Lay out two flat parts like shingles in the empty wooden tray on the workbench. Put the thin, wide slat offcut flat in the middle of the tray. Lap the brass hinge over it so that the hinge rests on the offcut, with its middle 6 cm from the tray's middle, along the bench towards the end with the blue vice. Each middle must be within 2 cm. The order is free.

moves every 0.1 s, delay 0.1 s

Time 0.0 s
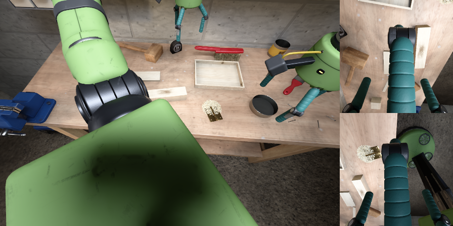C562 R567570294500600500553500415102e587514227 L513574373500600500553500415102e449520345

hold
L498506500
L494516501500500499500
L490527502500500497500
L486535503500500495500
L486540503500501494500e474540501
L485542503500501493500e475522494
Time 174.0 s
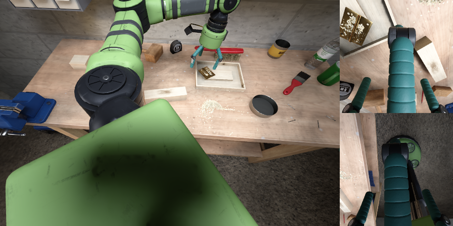C562 R594570251500600500553500415102e600519182 L534604365488599493503493400102e472553357

hold
hold
hold
hold
hold
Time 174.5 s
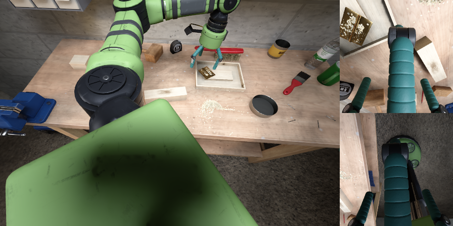C562 R594570251500600500553500415102e600519182 L534604365488599493503493400102e472553357

hold
hold
hold
hold
hold
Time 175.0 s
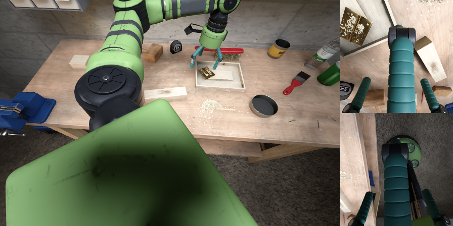C562 R594570251500600500553500415102e600519182 L534604365488599493503493400102e472553357

hold
hold
hold
hold
hold
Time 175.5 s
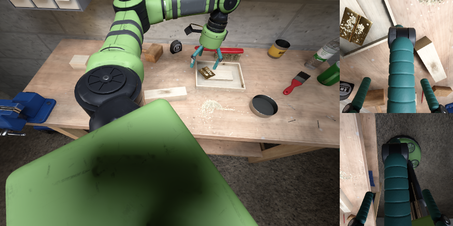C562 R594570251500600500553500415102e600519182 L534604365488599493503493400102e472553357

hold
hold
hold
hold
hold
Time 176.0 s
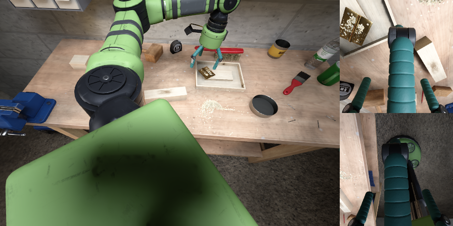C562 R594570251500600500553500415102e600519182 L534604365488599493503493400102e472553357

hold
hold
hold
hold
hold
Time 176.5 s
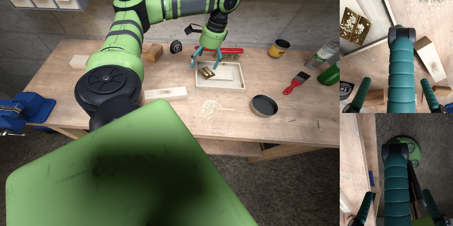C562 R594570251500600500553500415102e600519182 L534604365488599493503493400102e472553357

hold
hold
hold
hold
hold
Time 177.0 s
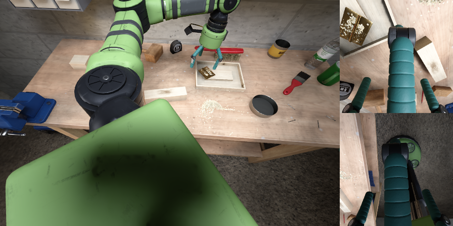C562 R594570251500600500553500415102e600519182 L534604365488599493503493400102e472553357

hold
hold
hold
hold
hold
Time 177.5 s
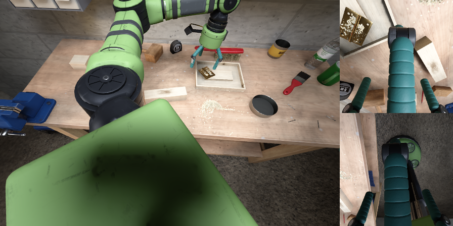C562 R594570251500600500553500415102e600519182 L534604365488599493503493400102e472553357

hold
hold
hold
hold
hold
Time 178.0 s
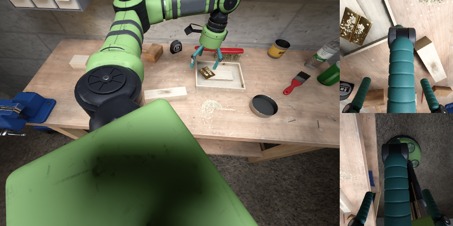C562 R594570251500600500553500415102e600519182 L534604365488599493503493400102e472553357

hold
hold
hold
hold
hold
